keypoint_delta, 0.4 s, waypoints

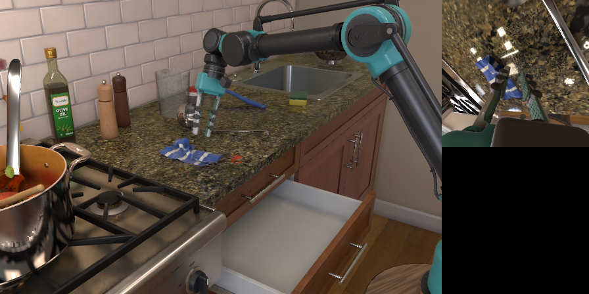R -56 457 1202, -21 93 -31, 93 28 23, 25. Camera 1414, 0 39 92, 100 0 0

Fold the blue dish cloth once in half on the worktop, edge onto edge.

R490506509502500493522492471
